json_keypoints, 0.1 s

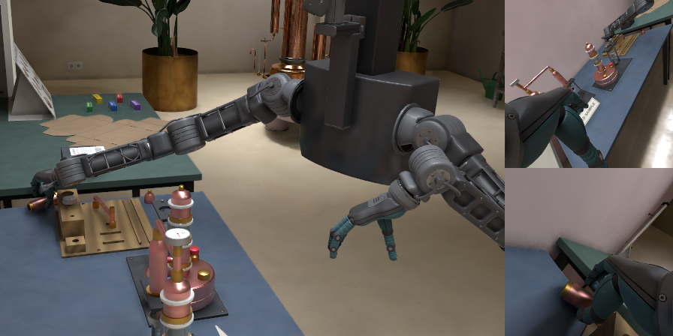R 498 -816 30, -6 -39 -92, 1 -92 39, 46, tips 15 17 124, 24 77 125, 6 78 125, -10 40 66. L 390 300 257, 0 0 -100, -58 82 0, 96, tips 15 12 123, 21 -106 124, 4 -106 125, -13 -107 122. Base. Camera 1390 920 851, -68 -64 -35, -70 71 5
{"right": {"points": [504.5, -769.8, 140.8, 497.4, -785.6, 17.6, 498.0, -846.5, 43.0], "thumb": [15.3, 16.6, 124.5], "index": [23.7, 77.4, 125.1], "middle": [6.2, 77.9, 125.0], "ring": [-9.9, 40.3, 66.2]}, "left": {"points": [389.7, 300.2, 376.8, 356.3, 347.0, 256.5, 423.2, 252.3, 257.0], "thumb": [15.1, 12.0, 123.1], "index": [21.1, -105.7, 124.2], "middle": [4.0, -106.2, 125.3], "ring": [-12.5, -106.9, 121.5]}, "base": [0.0, 0.0, 0.000]}

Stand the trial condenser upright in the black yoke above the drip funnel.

{"right": {"points": [504.6, -772.1, 129.5, 497.7, -791.7, 7.9, 498.2, -845.1, 30.2], "thumb": [15.3, 23.6, 123.5], "index": [23.6, 73.2, 124.6], "middle": [6.2, 73.6, 124.5], "ring": [-9.9, 40.3, 65.7]}, "left": {"points": [389.8, 300.2, 376.8, 356.4, 347.0, 256.5, 423.3, 252.2, 257.0]}}
